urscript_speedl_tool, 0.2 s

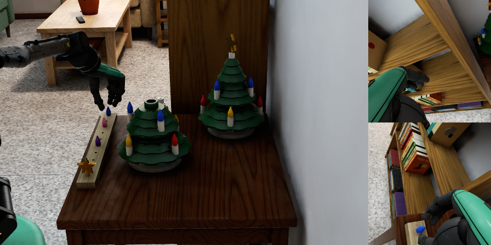R -224 552 1337, 0 100 1, 63 -1 78, 23, tips 15 28 124, 24 66 125, 6 66 126, -10 40 66, -21 39 59. L -219 283 1461, 0 100 0, -93 0 -36, 96, tips 15 12 123, 21 -106 124, 4 -106 125, -13 -107 122, -28 -104 102. Camera 605, -1 42 91, 100 3 0

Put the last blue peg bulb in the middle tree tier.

speedl(in_tool([0.001, -0.001, 0.057, 0.00, 0.00, 0.00]), a=5) # right
rq_move(195) # right
set_thumb([0.000, 0.000, 0.000]) # right
set_index([0.000, 0.000, 0.000]) # right
set_middle([0.000, 0.000, 0.000]) # right
set_ring([0.000, 0.000, 0.000]) # right
set_little([0.000, 0.000, 0.000]) # right
speedl(in_tool([0.000, 0.000, 0.000, 0.00, 0.00, 0.00]), a=5) # left
rq_move(0) # left
set_thumb([0.000, 0.000, 0.000]) # left
set_index([0.000, 0.000, 0.000]) # left
set_middle([0.000, 0.000, 0.000]) # left
set_ring([0.000, 0.000, 0.000]) # left
set_little([0.000, 0.000, 0.000]) # left
